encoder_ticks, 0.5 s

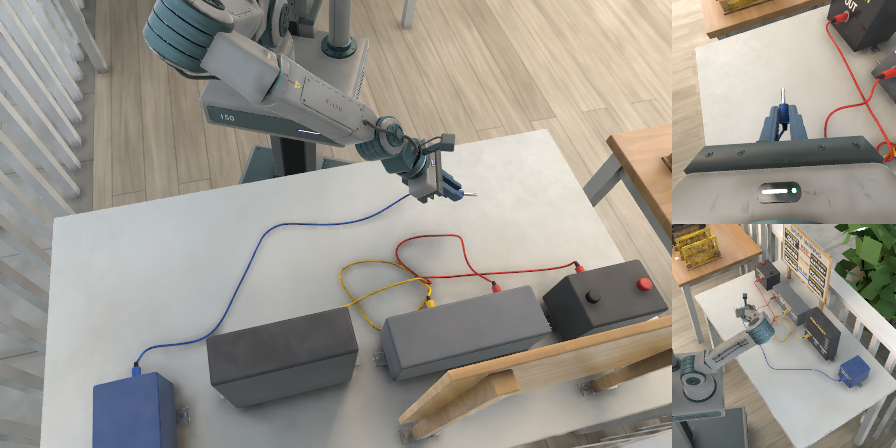R joints 2 53 64 125 -134 6 -108, 305 468 85, -12 74 -66, 99 15 -1, 13. Torso joints 531. Base. Camera 872 325 875, -48 -8 -87, -21 98 2
2066,2655,2771,3467,518,2117,815,13,531,0,0,2048

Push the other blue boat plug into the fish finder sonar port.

2303,2692,2837,3553,482,2215,845,0,531,0,0,2048
